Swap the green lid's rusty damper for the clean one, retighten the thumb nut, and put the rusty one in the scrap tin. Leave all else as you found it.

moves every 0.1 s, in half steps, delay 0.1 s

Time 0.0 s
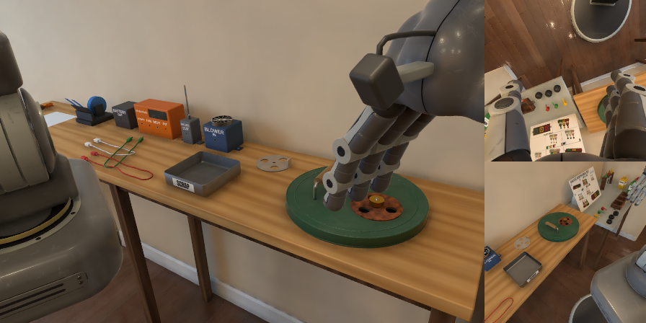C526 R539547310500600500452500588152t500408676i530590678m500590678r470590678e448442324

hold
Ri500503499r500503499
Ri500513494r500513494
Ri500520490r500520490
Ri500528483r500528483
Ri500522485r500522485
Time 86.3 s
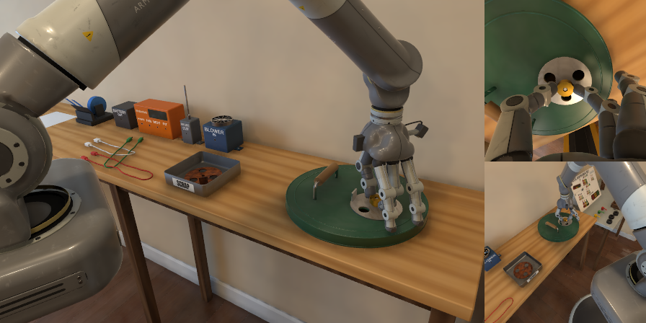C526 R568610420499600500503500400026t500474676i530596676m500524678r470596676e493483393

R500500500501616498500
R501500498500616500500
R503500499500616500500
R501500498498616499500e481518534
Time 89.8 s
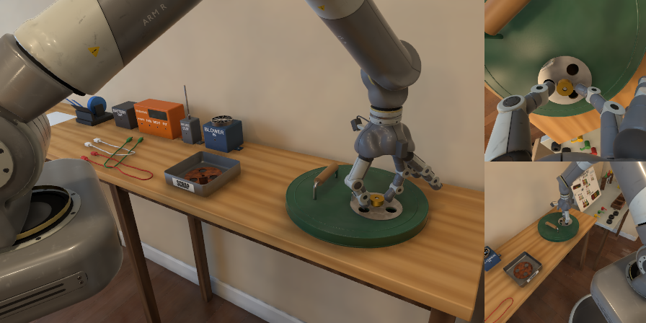C526 R568610420500600500592500539037t500469676i530625657m500529679r470625657e502482376

R501500503500394500500
R500498500500396500500
R500500500500396500500
R499500497500410500500
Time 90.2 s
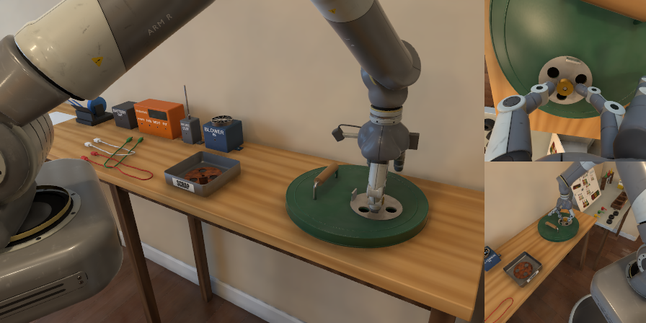C526 R568610420500600500524500597037t500469676i530625657m500529679r470625657e506484368

R500500500500450500500
hold
hold
R500500500
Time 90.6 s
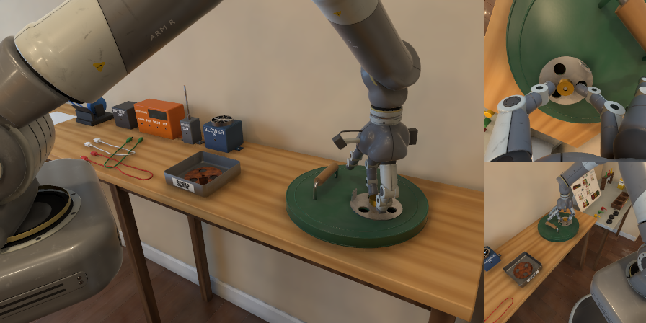C526 R568610420500600500502500600037t500469676i530625657m500529679r470625657e507485367

Rt500506500m500494500
R500500500500502500500
R500500500500504500500t500506500m500494500
R500500500500506500500t500502499m500497499
R500500500500506500500t500506498i500497503m500490497r500497503
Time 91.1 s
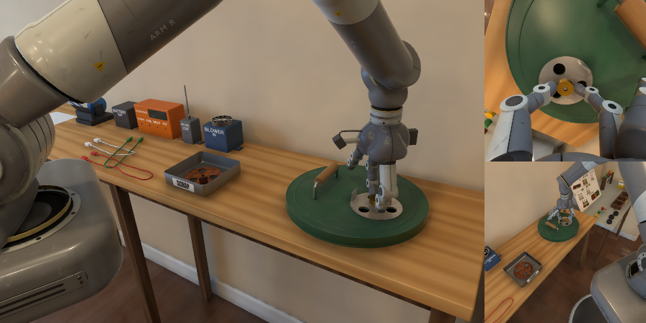C526 R568610420500600500504500600029t500473677i530625657m500525679r470625657e507485367

R500500500500506500500t500510496i500493506m500483494r500494505
R500500500500520500500t500513495i500493506m500480492r500493506
R498500499500558500500i500492506m500481493r500492506e497498510
R498500499500592500500t500513496i500492506m500481493r500492506
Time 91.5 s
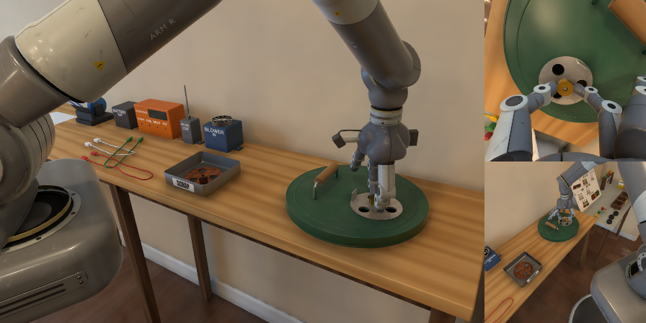C526 R568610420500600500518500598026t500474676i530618662m500523678r470619662e506484368

R500500500500604500500i500492506r500492506
R500498500500606500500i500492505r500492505
R500498500500606500500i500492505r500492505
R500500500500608500500i500493504r500492505
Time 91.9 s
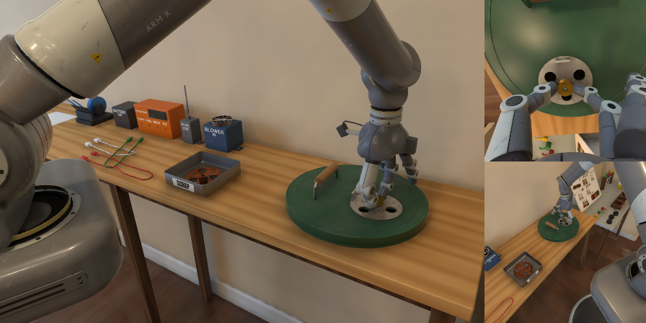C526 R568610420500600500583500555026t500474676i530608670m500523678r470609669e503483374

R500500500500610500500i500492504r500492505
R500500500500610500500r500492504
R500500500500610500500i500494503r500493504
R500500500500610500500i500494503r500494503
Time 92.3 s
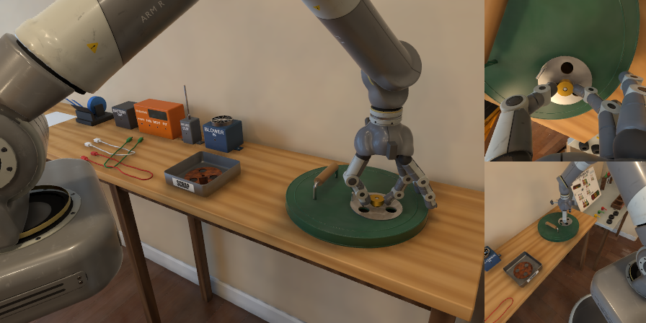C526 R568611420500600500597500474026t500474676i530600674m500523678r470600674e499482381

R502500501500610500500
R502500501500610500500e485502529
R502500501500610500500
R502500501498614499500
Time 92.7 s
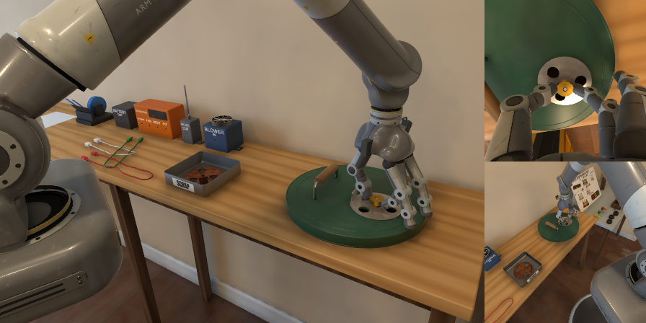C526 R568611420500600500553500415026t500474676i530595676m500523678r470595676e496482387

R502500501498616499500
R502500501500616500500
R503500499500614500500
R503500499498616499500
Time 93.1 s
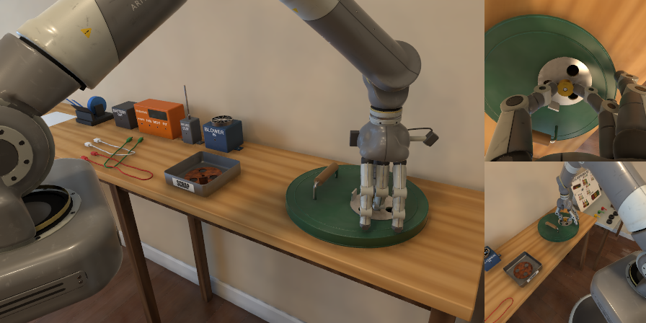C526 R568611420499600501457500410025t500474676i530595676m500523678r470595676e491485397

R501500498498616499500e479514535
R501500498500616500500
R501500498500592500500
R501500498498546499500
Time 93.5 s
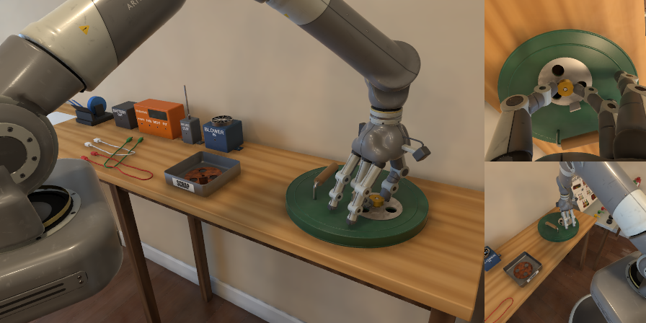C526 R568611421500600501406500466025t500475676i530595676m500523678r470595676e487487403

hold
hold
R501500498500496500500t500510497m500484495
R501500498500494500500t500504499m500494498
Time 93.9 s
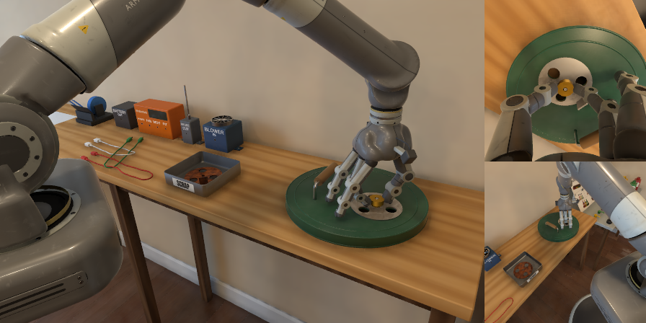C526 R568611421500600500401500486025t500475676i530595676m500523678r470595676e486488405

R501500498500490500500t500499500m500501500
R501500498500480500500t500498500m500502500
R501500498500444500500t500497500m500502500
R501500498500404500500t500496500m500503500
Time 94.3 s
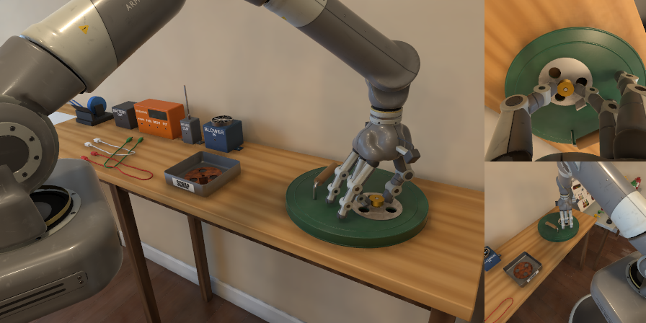C526 R568611420500600500404500472030t500473676i530595676m500526678r470595676e487487403

R500500500500386500500
R500500500500384500500i500511494r500511494
R497498501502384501500i500517491r500517491e524484455
R499498502502384501500i500520488r500523486
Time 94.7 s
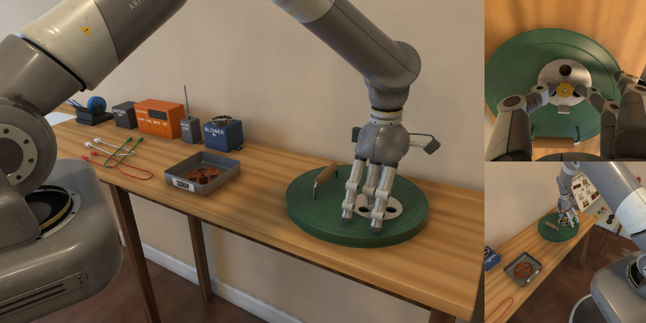C526 R568611420500600500459500409036t500469676i530600674m500529678r470600674e492484395

R500500500500384500500i500516489r500516489
R500500500500384500500i500512491r500510492
R500500500502388501500i500509492r500505496
R501500498502390501500
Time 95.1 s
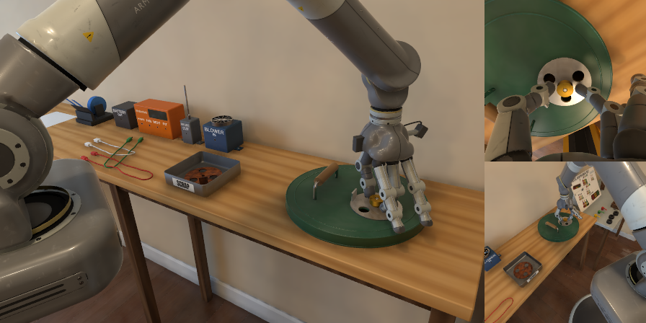C526 R568611420500600500546500411036t500469676i530621661m500529678r470618663e496482387

R499500497500390500500i500502498r500505496
R498500499500390500500i500503497r500505496
R499498502500390500500i500503497
R502498501500392500500i500505496e522504463
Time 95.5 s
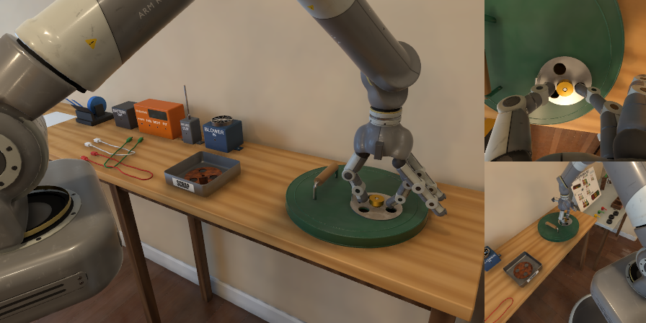C526 R568611420500600500597500476036t500469676i530620661m500529678r470623659e500482380

R501500498499392502500r500502498
R501502498499390502500i500505496
R500500500500392500500i500504496
R500498500500394500500i500502498r500503497
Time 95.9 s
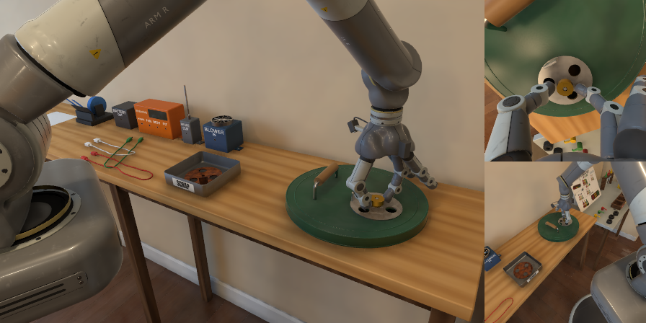C526 R568611420500600500582500557036t500469676i530623658m500529678r470623659e504483372

R498500499500394500500
R500502500500396500500
R500500500500410500500
R500500500500450500500
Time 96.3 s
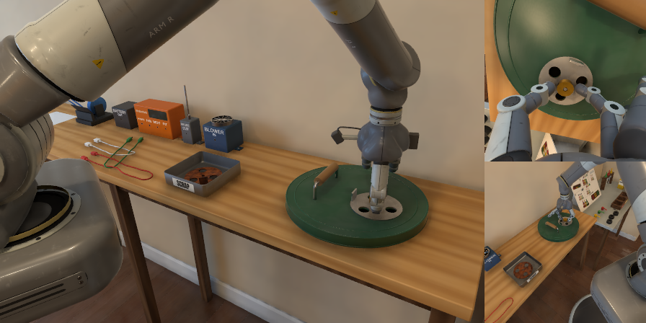C526 R568611420500600500516500599036t500469676i530625657m500529678r470622659e507485367

R500500500500486500500
hold
hold
hold
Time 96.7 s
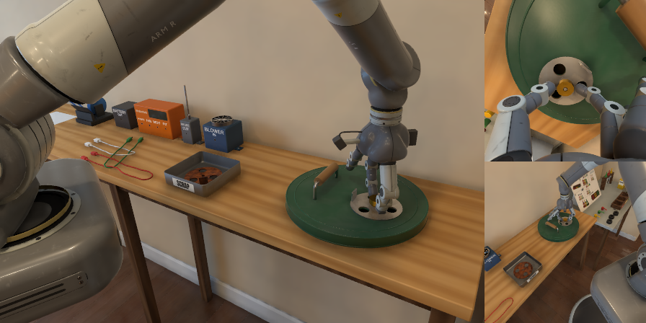C526 R568611420500600500502500600036t500469676i530625657m500529678r470622659e507485366

R500500500500502500500t500502500m500497500r500502498
R500500500500504500500t500505500m500494500
R500500500500506500500
R498498499500506500500t500505500m500494500
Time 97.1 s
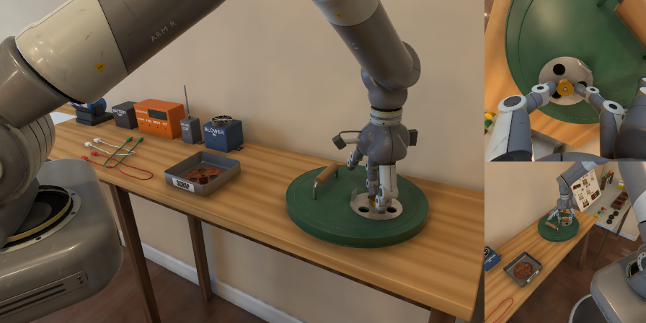C526 R568611420500600500504500600029t500472676i530625657m500525679r470621660e507485367

R498498499500506500500t500501500m500497499
R500500500500514500500t500505498i500497502m500490496r500502498
R501500498500550500500t500510496i500493506m500483493r500498502
R501500498500586500500t500513495i500493506m500480492r500494505
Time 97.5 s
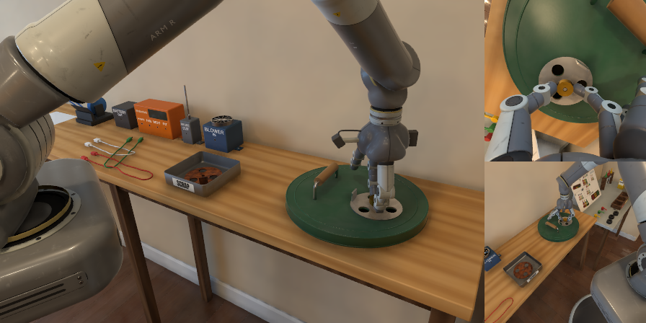C526 R568611420500600500524500597026t500474676i530622659m500524678r470620661e506485368

R500500500500602500500t500512496i500492506r500492506
R500498500500606500500i500492506m500480493r500491506e489494522
R500498500500608500500i500492506r500493505
R500498500500608500500i500492505r500492505
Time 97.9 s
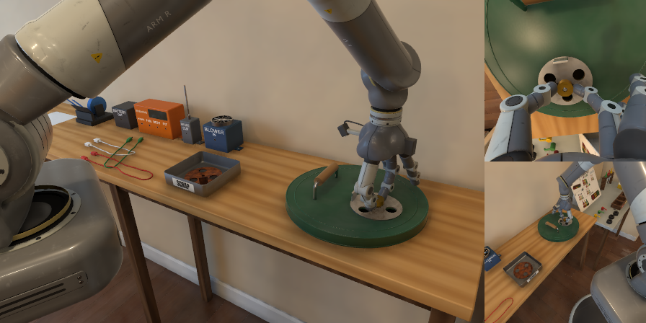C526 R568611420500600500587500550025t500474675i530612667m500523678r470611668e503483374

R500498500500610500500i500492505r500492505
R500498500500610500500i500492505
R500498500500610500500t500512496i500492505r500495503
R500500500500610500500i500492504m500481493r500496502
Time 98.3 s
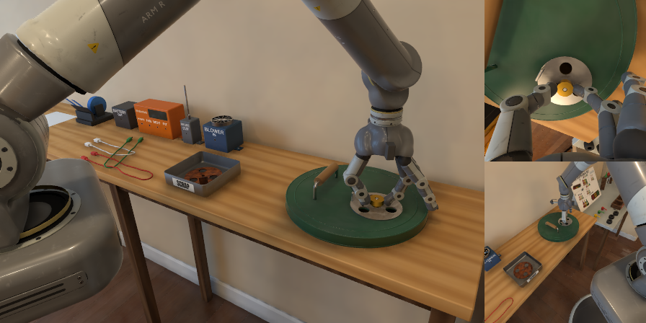C526 R568611420500600500595500468025t500474676i530603673m500523678r470603673e500482381

R500500500500610500500
R500498500500610500500
R500500500498610499500i500497501r500497501
R500500500498612499500
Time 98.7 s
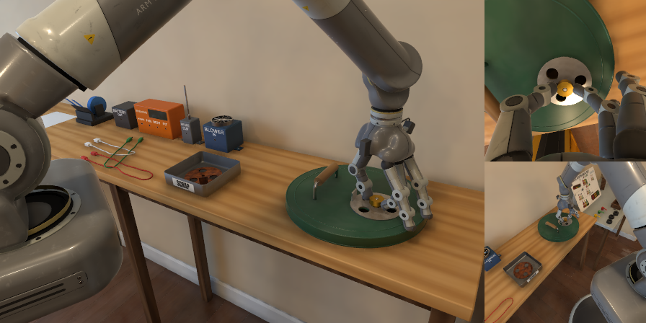C526 R568611420500600500538500407025t500474675i530597675m500523678r470599675e495483389

R500498500500616500500e482506530
R500500500500616500500r500497501
R500500500500616500500
R500498500498616499500
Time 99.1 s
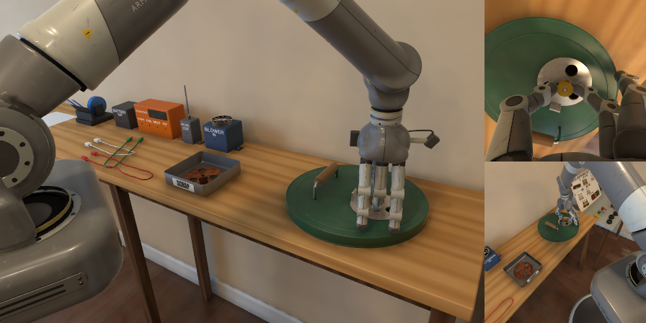C526 R568611420499600501451500413025t500474675i530595676m500523678r470595676e491485396

R502500501498614499500
R503500499500614500500
R501498498500600500500
R501498498498556499500
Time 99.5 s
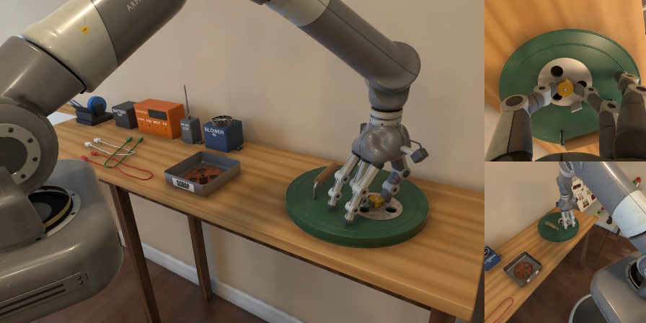C526 R568611420499600501402500479025t500474675i530595676m500523678r470595676e486488405

R501500498498516499500
hold
hold
R501498498500498500500t500508498m500487496
R501498498500494500500t500502499m500497499
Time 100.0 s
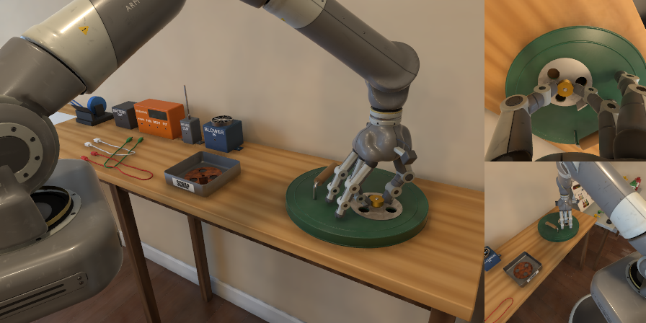C526 R568611420500600500401500486025t500474675i530595676m500523678r470595676e486489406

R501500498500490500500t500499500m500501500
R501500498500482500500t500497500m500502500
R500500500500444500500t500496500m500503500e513486477
R500500500500404500500
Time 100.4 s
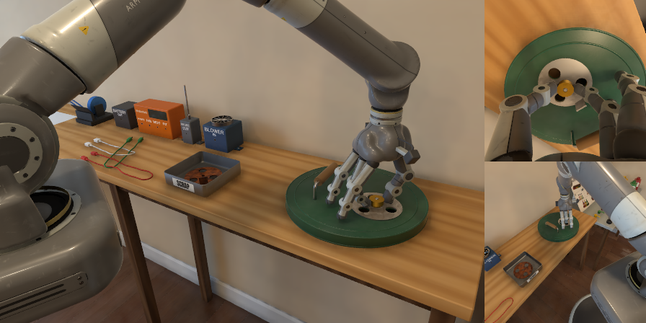C526 R568611420500600500404500472030t500472676i530595676m500526678r470595676e487487403

R500498500502386501500
R500500500502384501500i500510495m500502500r500510495
R499500502500384500500i500519489r500519489
R500500500500384500500i500520488r500520488
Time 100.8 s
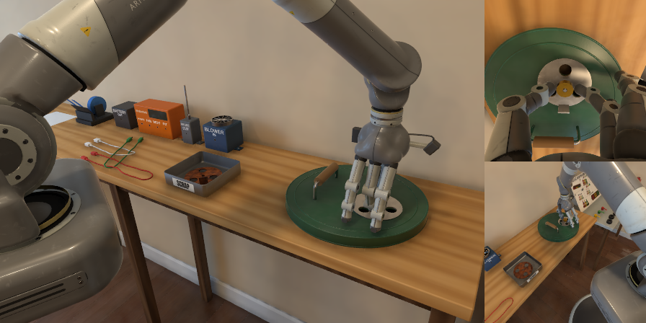C526 R568611420500600500459500409035t500470676i530600674m500528678r470600674e492484395

R498500499502384501500t500499500i500518488r500518488
R500498500502386501500i500511492r500511492
R500498500500388500500i500508494r500508494
R500500500500388500500e523496459
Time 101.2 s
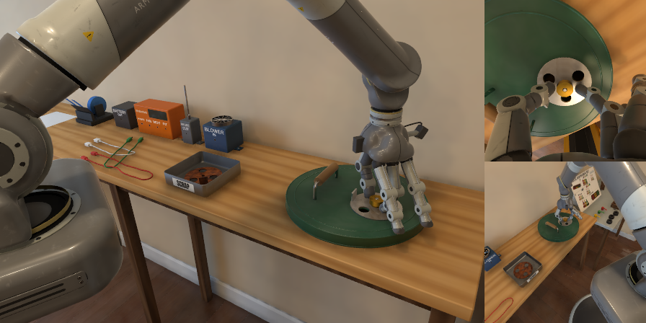C526 R568611420500600500545500411036t500469676i530621660m500529678r470620661e496482387

R498500499500390500500i500503497r500503497
R501500498502390501500i500501499r500501499
R500500500501390503500r500501499
R500500500500390500500r500504496
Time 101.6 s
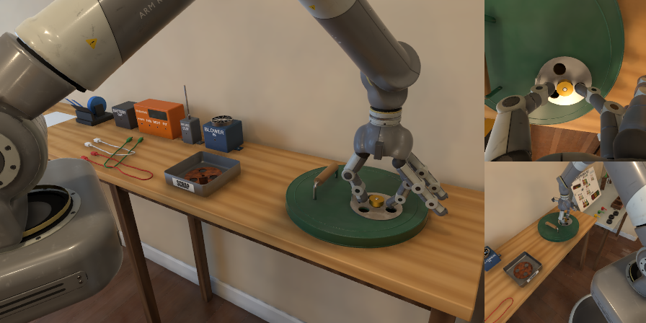C526 R568611420500600500597500476037t500469676i530624657m500529678r470622659e501482379

R500500500500392500500r500503497
R498500499500392500500r500503497
R500500500500392500500
R500500500500392500500r500504496
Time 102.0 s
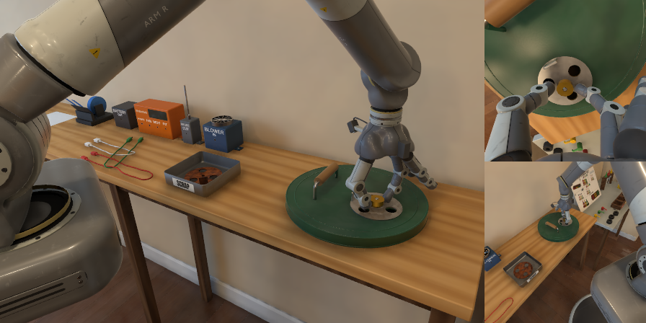C526 R568611420500600500582500557037t500469676i530625657m500529678r470622659e504483372

R500498500500394500500
R501500498500396500500
R500500500500410500500
R500500500500450500500
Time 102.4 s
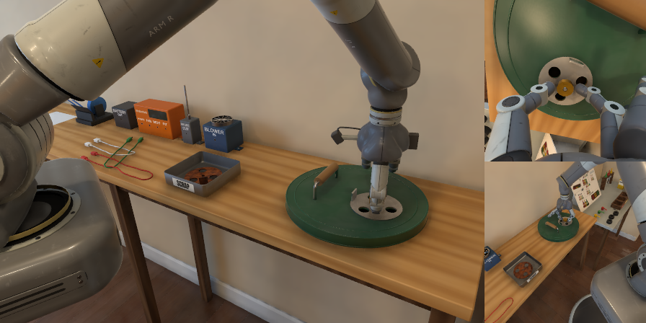C526 R568611420500600500515500599037t500469676i530625657m500529678r470622659e507485367

R500500500500486500500
hold
hold
hold
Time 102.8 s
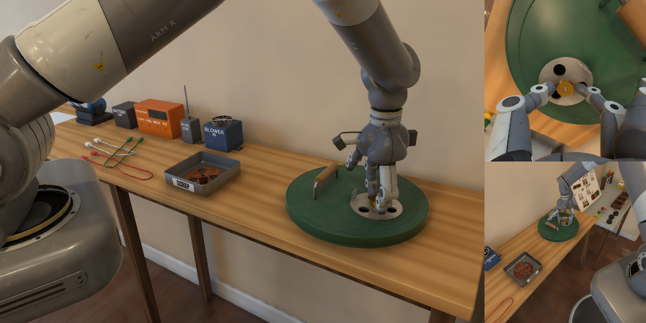C526 R568611420500600500502500600037t500469676i530625657m500529678r470622659e507485366

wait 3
R499500502500502500500t500505500m500494499r500502498
R499500502500504500500
R500500500500506500500m500494500
R500498500500506500500t500499500m500499500r500503497
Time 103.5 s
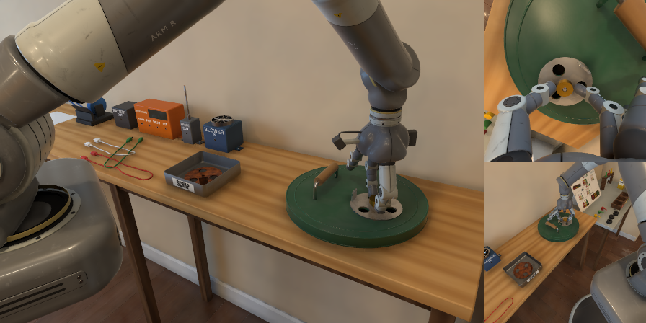C526 R568611421500600500504500600030t500472676i530625657m500525678r470621660e507485367

R500498500500506500500t500504499i500498501m500494498r500502498
R500500500500514500500t500509497i500494505m500486495r500499501e501502498
R501500498500548500500t500513496i500493506m500481493r500495504
R501500498500586500500i500492506m500483494r500493505
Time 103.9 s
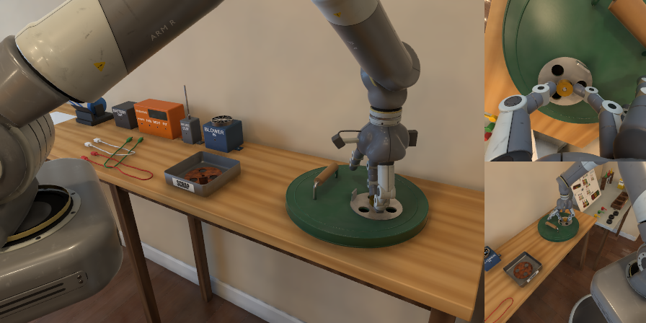C526 R568611421500600500516500599027t500473675i530621660m500523678r470619662e507485367

R500498500500604500500t500512496i500492506m500482493r500492506
R500498500500606500500i500492506r500492506
R500498500500606500500i500492505r500492505
R500498500500608500500i500492505m500482494r500495503
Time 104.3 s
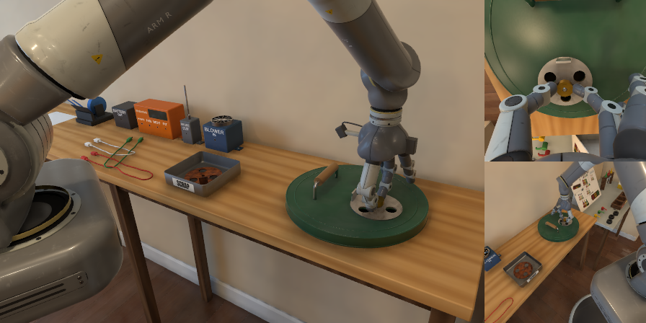C526 R568611421500600500581500559026t500473675i530612667m500523677r470611669e503483374

R500498500500610500500i500492505
R500498500500610500500i500492505r500496502e485496527
R500498500500610500500i500492504r500495503
R499498502500610500500
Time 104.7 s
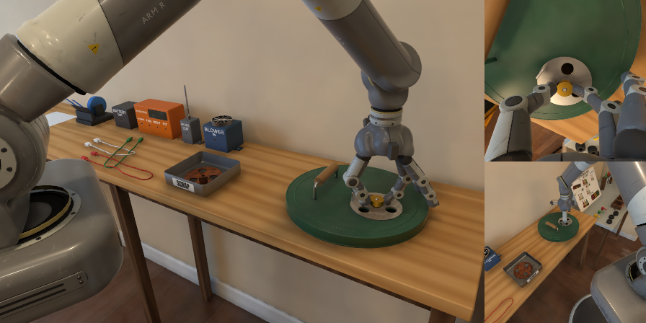C526 R568611420500600500598500478026t500473675i530602673m500523677r470605672e500482381

R499498502500610500500i500496502r500496502
R499498502500610500500i500496502
R499498502500610500500
R499498502500612500500r500498501
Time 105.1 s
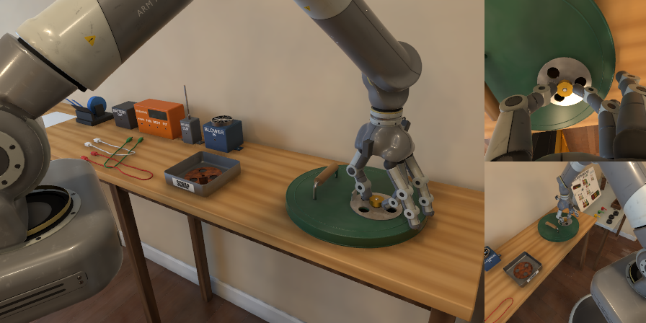C526 R568611420500600500547500412026t500474675i530596676m500523678r470600674e495483388

R499498502500614500500
R499498502500616500500e482508532
R499498502500616500500
R499498502500616500500
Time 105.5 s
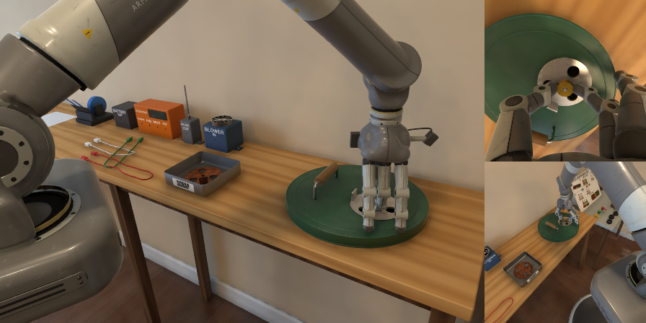C526 R568611420500600500461500408026t500474675i530595677m500523678r470598675e491484396

R499500502498616499500
R499498502498616499500
R501498503500600500500
R502498501500556500500
